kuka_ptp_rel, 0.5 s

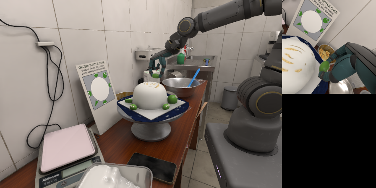R joints 3 -22 -25 126 1 35 -3, 389 -156 1033, 10 10 -99, 91 -42 5, 17, tips 13 19 104, 12 60 106, 6 37 56. Torso joints 488. Base. Camera 324 470 1182, 20 -91 -35, -98 -20 -3

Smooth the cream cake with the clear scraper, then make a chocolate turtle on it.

PTP_REL {A1 8.41, A2 1.12, A3 7.97, A4 11.72, A5 -7.19, A6 -10.77, A7 14.34}
GRIP(1.8)
SET_thumb({thumb_x -0.7, thumb_y -1.7, thumb_z 0.3})
SET_index({index_x 0.5, index_y 1.1, index_z 0.3})
